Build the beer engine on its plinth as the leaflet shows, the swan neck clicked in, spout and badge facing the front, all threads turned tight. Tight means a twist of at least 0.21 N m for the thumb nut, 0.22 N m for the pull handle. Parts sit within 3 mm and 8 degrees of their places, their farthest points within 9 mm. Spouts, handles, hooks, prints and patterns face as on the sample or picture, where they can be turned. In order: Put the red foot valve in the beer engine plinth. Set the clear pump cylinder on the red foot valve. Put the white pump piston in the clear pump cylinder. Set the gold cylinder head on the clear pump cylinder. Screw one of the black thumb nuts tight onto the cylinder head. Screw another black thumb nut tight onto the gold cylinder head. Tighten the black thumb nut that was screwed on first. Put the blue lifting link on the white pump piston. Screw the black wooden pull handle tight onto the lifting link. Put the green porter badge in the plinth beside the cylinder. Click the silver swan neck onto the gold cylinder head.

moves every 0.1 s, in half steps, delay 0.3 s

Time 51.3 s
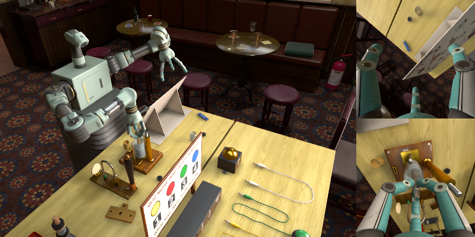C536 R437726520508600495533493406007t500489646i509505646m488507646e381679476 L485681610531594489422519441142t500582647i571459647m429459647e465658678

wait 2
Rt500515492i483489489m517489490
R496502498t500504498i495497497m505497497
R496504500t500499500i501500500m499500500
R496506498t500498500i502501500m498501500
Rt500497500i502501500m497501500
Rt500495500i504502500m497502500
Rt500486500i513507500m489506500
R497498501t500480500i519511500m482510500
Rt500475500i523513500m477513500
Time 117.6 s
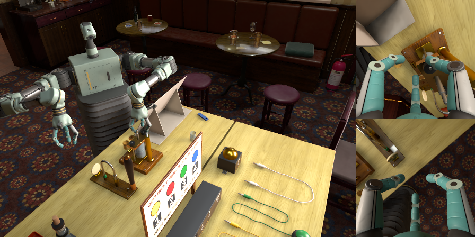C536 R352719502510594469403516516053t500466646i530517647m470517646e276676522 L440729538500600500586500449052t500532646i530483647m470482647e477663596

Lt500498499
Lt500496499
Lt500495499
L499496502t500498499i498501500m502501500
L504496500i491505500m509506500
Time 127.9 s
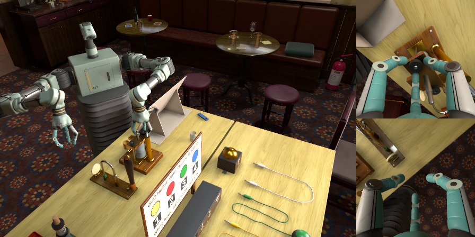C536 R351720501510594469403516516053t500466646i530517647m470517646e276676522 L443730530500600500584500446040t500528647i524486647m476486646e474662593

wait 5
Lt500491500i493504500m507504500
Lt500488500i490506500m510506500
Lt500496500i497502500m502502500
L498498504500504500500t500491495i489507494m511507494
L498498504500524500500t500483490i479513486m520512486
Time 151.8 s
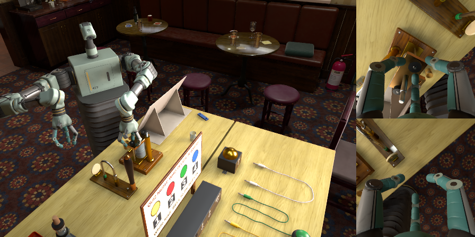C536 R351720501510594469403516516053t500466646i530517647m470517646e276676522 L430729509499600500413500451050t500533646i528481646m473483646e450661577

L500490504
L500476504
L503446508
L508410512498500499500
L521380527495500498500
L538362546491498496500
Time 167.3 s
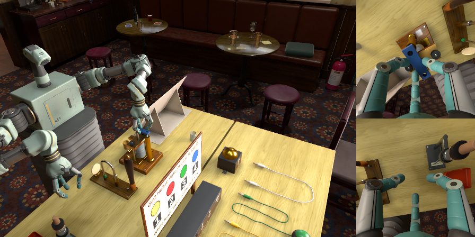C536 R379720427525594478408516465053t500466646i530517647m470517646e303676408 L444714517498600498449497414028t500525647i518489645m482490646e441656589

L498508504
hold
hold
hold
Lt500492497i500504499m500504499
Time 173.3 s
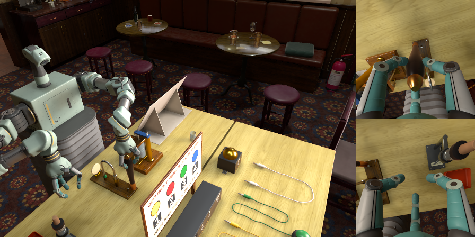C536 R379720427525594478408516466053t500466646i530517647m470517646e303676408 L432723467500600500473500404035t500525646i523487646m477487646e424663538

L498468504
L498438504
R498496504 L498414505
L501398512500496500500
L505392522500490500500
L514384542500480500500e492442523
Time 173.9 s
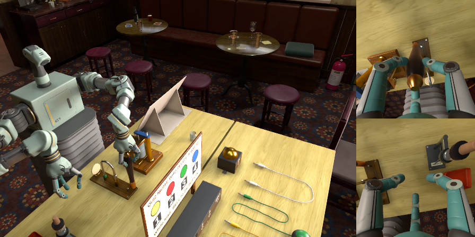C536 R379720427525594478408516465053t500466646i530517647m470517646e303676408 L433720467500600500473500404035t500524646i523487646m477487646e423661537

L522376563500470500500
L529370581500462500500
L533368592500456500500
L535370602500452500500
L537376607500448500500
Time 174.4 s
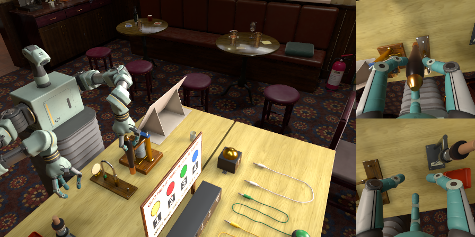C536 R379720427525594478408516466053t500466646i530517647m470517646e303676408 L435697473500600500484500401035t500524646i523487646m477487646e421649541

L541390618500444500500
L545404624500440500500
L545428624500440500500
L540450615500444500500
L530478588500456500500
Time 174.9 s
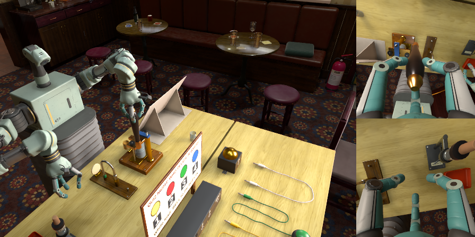C536 R379720427525594478408516465053t500466646i530517647m470517646e303676408 L442675490500600500514500401035t500524646i523487646m477487646e422634556

L521496560500470500500
L509504533
hold
hold
hold
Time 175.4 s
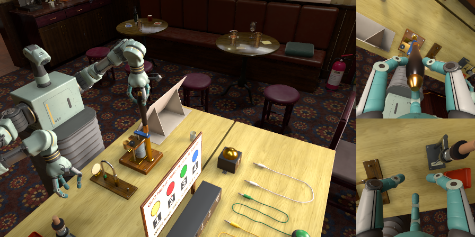C536 R379719427525594478408516465053t500466646i530517647m470517646e303676408 L450666511500600500548499412035t500524646i523487646m477487646e425629573

hold
L498502504501500503500
L501510503
L501518503
L499522502
L498522504
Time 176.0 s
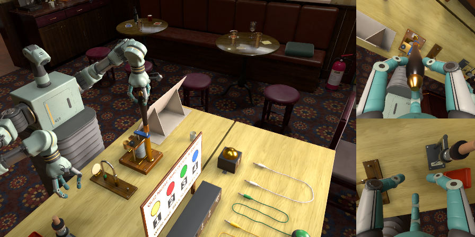C536 R379720427525594478408516466053t500466646i530517647m470517646e303676408 L450667512500600500549500413035t500524646i523487646m477487646e426629575

L498520504500506500500
L498514504500534500500
L498506504500570500500
L497502503500608500500
L497498503500632500500
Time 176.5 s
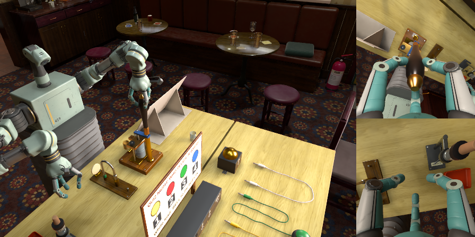C536 R379720427525594478408516466053t500466646i530517647m470517646e303676408 L451671511499600500549501413035t500524646i523487646m477487646e428632575

L496498505500646500500
L496498505500652500500
L496498505500652500500
L496498505500642500500
L496498505500602500500
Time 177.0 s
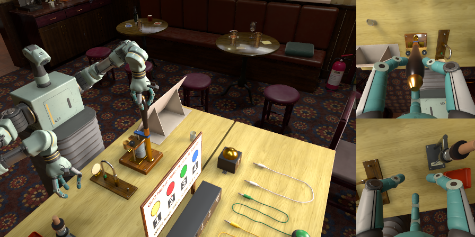C536 R379720427525594478408516466053t500466646i530517647m470517646e303676408 L451672511500600501484501401035t500524646i522487646m477487646e427630575

L498498505500560500500
hold
L498498504
hold
hold
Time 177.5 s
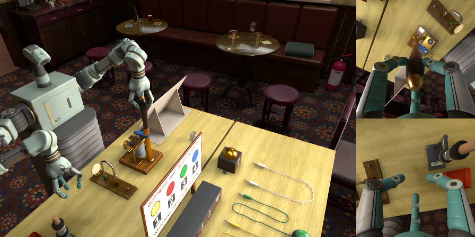C536 R379720427525594478408516465053t500466646i530517647m470517646e303676408 L450672511501600501417501445035t500524646i522487646m477487646e426629576

L495502506494458495500t500485494i480512490m520511490e515518511
L494504508488418492500t500495498i493504497m507504497
L492506512481384489500t500501500i500499500m499500500
L491506511477370492500t500502500i500499500m497500500
L490506513472366494500t500503500i500498500m496499501
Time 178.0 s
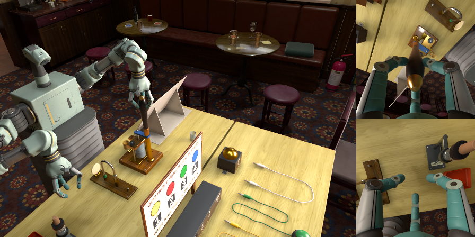C536 R379720427525594478408516465053t500466646i530517647m470517646e303676408 L450672511501600501416501445035t500524646i523487646m477486646e426629576

L490504513469364495500t500504500i501498500m495498501
L490502513468366499500t500513500i509494500m489494501
L491504511464366501500t500516500i512493499m490494500
L492504512460368506500t500513500i508495500m492495500
L487504509459374508500t500504500i503498500
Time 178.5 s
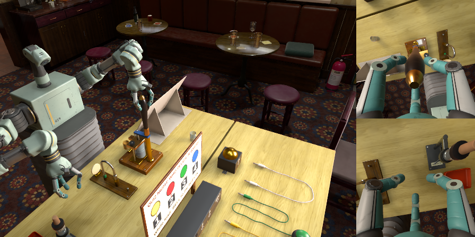C536 R379720427525594478408516465053t500466646i530517647m470517646e303676408 L449673512511599490483492402044t500529646i527485647m474485646e431634585

L454502505469408506500t500499500m498499500
L419498505482446505500
L411498526t500498500
L429498554t500494500
L486498570t500492499e503514556
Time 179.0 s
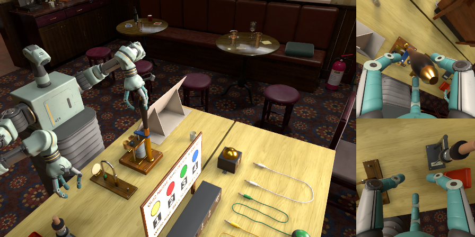C536 R379720427525594478408516465053t500466646i530517647m470517646e303676408 L447674514521596480562471427069t500544647i537479647m464479647e434640593

L541498569e506520555
L577500539t500499500
L584502503t500503501
L556502464t500507502
L517504439t500512503
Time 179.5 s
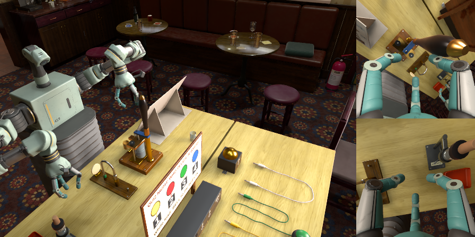C536 R378719427525594478408516465053t500466646i530517647m470517646e303676408 L437674521523595478568469434065t500538646i536479647m464479647e434641600

L463504437t500514503
L424502450t500514502
L411500488
L427496530t500492499
L480496563t500488499
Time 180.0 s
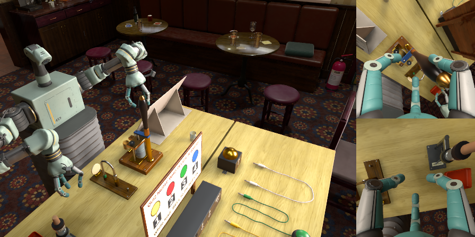C536 R380719428524594478408516465053t500466646i530517647m470517646e304676408 L448675519522595478570469436071t500546648i536479647m464479647e435641597

L532498570t500486499
L575500547t500488499
L591506513t500497500
L561506466t500503501
L515504439t500508502
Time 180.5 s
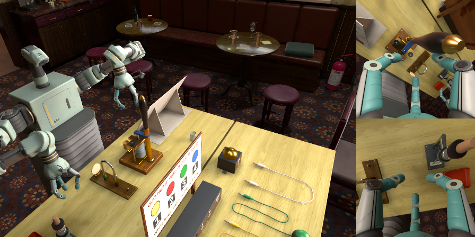C536 R377719427525594478408517466053t500466646i530517647m470517646e303676408 L436674520522595478567469433067t500541646i536479647m464479647e435641600

L460500438t500509502
L420498455t500509502
L409496492
L428496533t500490500
L480496563t500486499
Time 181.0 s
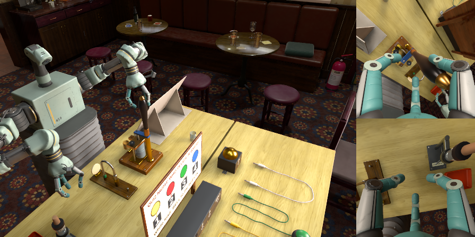C536 R380720428524594478408516465053t500466646i530517647m470517646e304676408 L449675519522595478570469436070t500545647i536479647m464479647e435642597

L534498570t500486499
L576502546t500490499
L586506508
L556504464t500503501
L517502439t500508501
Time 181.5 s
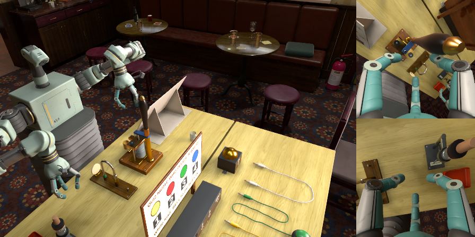C536 R377719427525594478408517466053t500466646i530517647m470517646e303676408 L436675519522595479567469433068t500542647i536479647m464479647e434641600

L491498443t500511502
Lt500512502
Lt500504500
Lt500499499
Lt500497499
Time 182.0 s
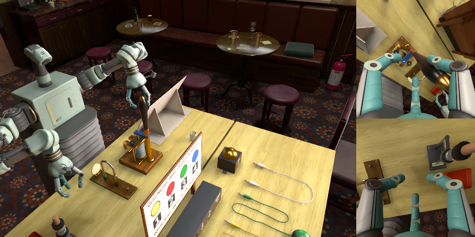C536 R380720428524594478408516465053t500466646i530517647m470517646e304676408 L449676519522595479570469436067t500541647i536479647m464479647e435642597

Lt500495499
Lt500493500
Lt500492500
L490498502t500491499
L464500501t500490499
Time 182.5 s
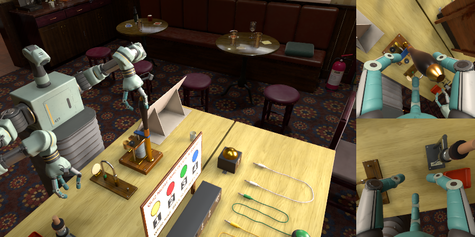C536 R378719427525594478408516466053t500466646i530517647m470517646e303676408 L446675515522595479569469434072t500548647i536479647m464479647e435641595

L437500502500500500500t500490499
L427500520t500488499
L440500545t500484498
L485498568t500482498
L536500571t500486497
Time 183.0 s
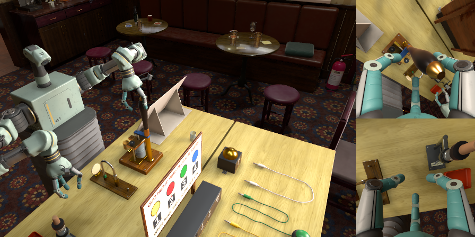C536 R379720427524594478408516466053t500466646i530517647m470517646e303676408 L444676514523595478569469435073t500550647i536479647m464479647e435641594

L571502543
L579502501t500505501
L554500454t500509502
L524496427t500512503
L502496433t500513503
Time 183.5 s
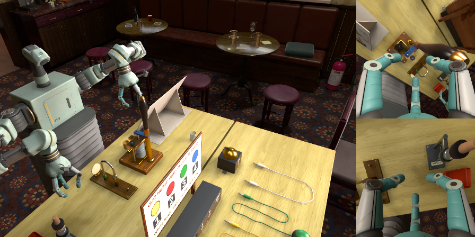C536 R378719428525594478408516465053t500466646i530517647m470517646e304676408 L440675523523595478569469434062t500533645i536479647m464479647e435642603

L488496453t500509501
Lt500503500
Lt500498499
hold
Lt500497500
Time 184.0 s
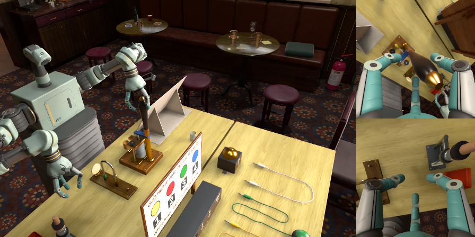C536 R379720427524594478408516465053t500466646i530517647m470517646e303676408 L449676515522595479569470435069t500544647i536479647m464479647e435641594

Lt500498500
hold
L496498498
L496498498
hold
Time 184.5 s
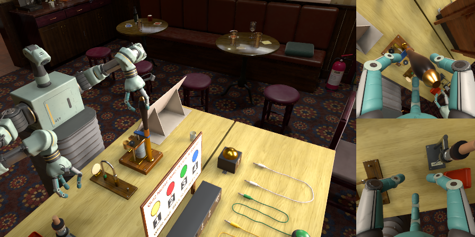C536 R379719427525594478408516465053t500466646i530517647m470517646e303676408 L449676514522595479569469434068t500542647i536479647m464479647e435641593

hold
hold
L460496506
L424496512
L416496530
L437498552
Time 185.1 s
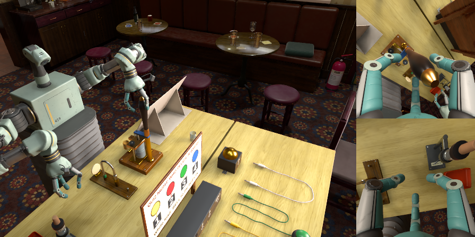C536 R379720427525594478408516465053t500466646i530517647m470517646e303676408 L448676513522595479569469434068t500542647i536479647m464479647e435641593

L485498577t500492499
L534498584t500491499
L584500558t500494499
L605504510
L572502452t500504501
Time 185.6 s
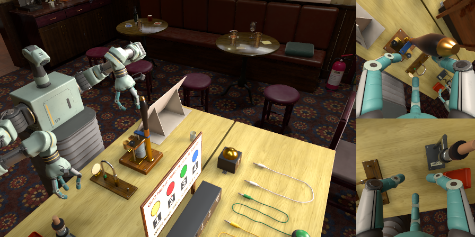C536 R378720426525594478408516466053t500466646i530517647m470517646e303676408 L436676517522595478567469433070t500545647i536479647m464479647e435641597

L522500418t500504501e507500413
L488496429t500503501
L481494459
Lt500501500
Lt500501500
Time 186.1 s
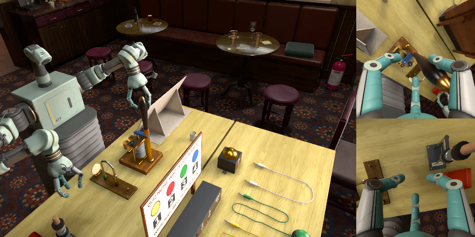C536 R380719428524594478408516465053t500466646i530517647m470517646e304676408 L450676521521595478569470434066t500539646i536479647m464479647e435642598

hold
hold
hold
hold
L498494499505500504500t500492500i493505500m507504500
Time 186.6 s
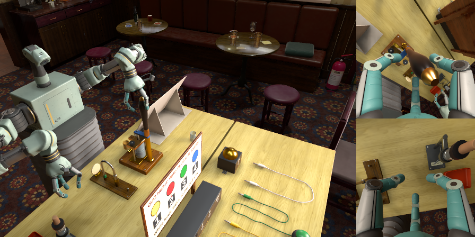C536 R379719427525594478408516465053t500466646i530517647m470517646e303676408 L448676513522595479569469434068t500542647i536479647m464479647e435642593

L503492499512500512500t500488500i490506500m510506500
L510490493524500524500t500488500i489506500m510506500
L513488491533500535500t500502500i489506500m511506500
L511486490531500534500t500496499i497502499m503502499
L508484493525500527500t500485495i486508494m514508494
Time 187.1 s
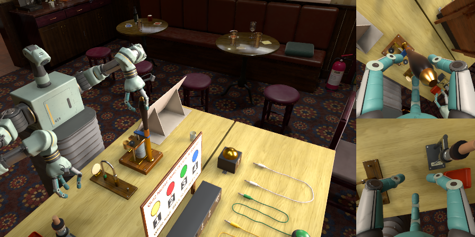C536 R379720427525594478408516466053t500466646i530517647m470517646e303676408 L449675513520596481569472434056t500537647i531482647m469482647e435641591

L502488496515500516500t500474490i476514486m523514486
L500492500t500472487i468519479m530517480
L499492502501502503500t500476488m529518480
L498492504500504500500t500477489i468519478
L498492504500518500500m529518480
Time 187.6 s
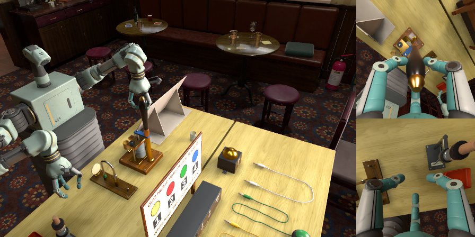C536 R379720427525594478408516465053t500466646i530517647m470517646e303676408 L450674511501600499572499431036t500526645i523486646m479487645e430635577

L497492503500534500500
L497492503500548500500i469520479m530517480
L497492503500556500500
L497492501500560500500
L497492501500560500500
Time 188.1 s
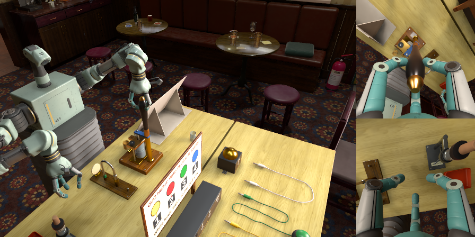C536 R379720427525594478408516465053t500466646i530517647m470517646e303676408 L450674511500600500567500426034t500525645i521485646m478488645e430635576

L497492501500560500500
L497492501500560500500
L497492501500560500500m531515480
L497492501500560500500
L497492501500562500500
